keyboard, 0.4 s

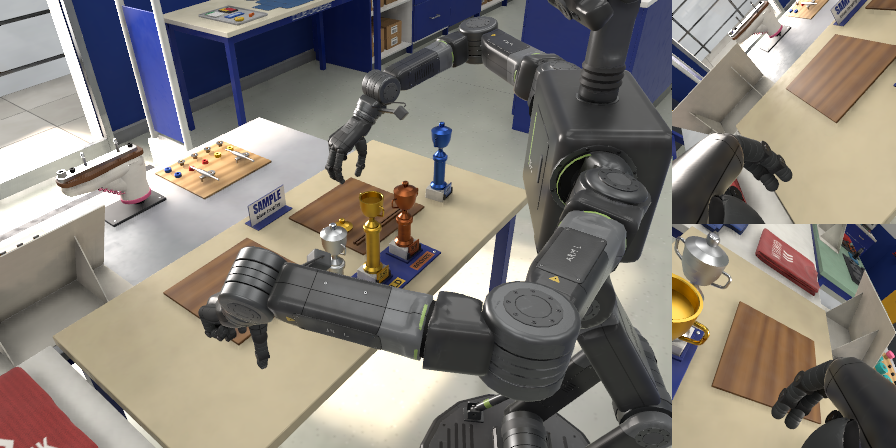R -9 705 1208, -4 100 -3, -83 -5 -55, 37, tips 15 20 124, 23 72 125, 6 72 125, -10 40 66, -22 39 60. L -167 630 594, 0 100 -1, 58 0 -82, 65, tips 15 -7 124, 24 -87 126, 6 -87 125, -10 -40 66, -21 -39 60. Base. Camera 926, -3 58 82, 100 6 0

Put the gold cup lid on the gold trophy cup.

R> a20 f61 w57 k1 q1 j1 x7 index 0 -1 0 middle 0 1 0 ring 0 0 1 little 1 0 0
